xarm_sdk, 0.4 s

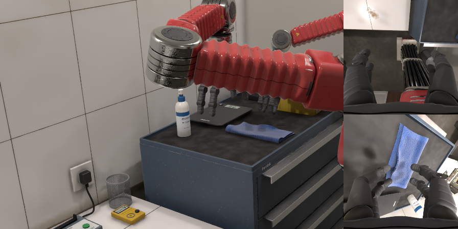R 518 -249 77, -2 45 -89, -32 84 43, 43, tips 18 -29 146, 18 30 146, -18 29 146, -18 -29 147. L 398 165 234, 0 0 -100, 0 -100 0, 126, tips 18 74 147, 18 -74 147, -18 -74 147, -18 74 147. Camera -348 1178 629, 64 -70 -32, -75 -65 -8
right.set_servo_cartesian([517.7, -248.6, 76.8, 154.0, 7.4, -162.9])
right.set_gripper_position(289)
right.move_thumb(18.4, -29.3, 146.3)
right.move_index(18.4, 29.6, 146.4)
right.move_middle(-18.4, 29.0, 146.3)
right.move_ring(-18.4, -29.0, 146.6)
left.set_servo_cartesian([397.6, 165.2, 234.0, 180.0, 0.1, 0.0])
left.set_gripper_position(850)
left.move_thumb(18.4, 74.0, 146.6)
left.move_index(18.4, -74.1, 146.5)
left.move_middle(-18.4, -74.1, 146.5)
left.move_ring(-18.4, 74.1, 146.5)

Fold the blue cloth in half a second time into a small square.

right.set_servo_cartesian([533.4, -245.9, 93.8, 167.5, 11.5, -136.0])
right.set_gripper_position(288)
right.move_thumb(18.4, -29.9, 146.6)
right.move_index(18.4, 30.2, 146.3)
right.move_middle(-18.4, 28.7, 146.2)
right.move_ring(-18.4, -29.5, 146.3)
left.set_servo_cartesian([397.9, 164.9, 234.4, 180.0, 0.1, 0.0])
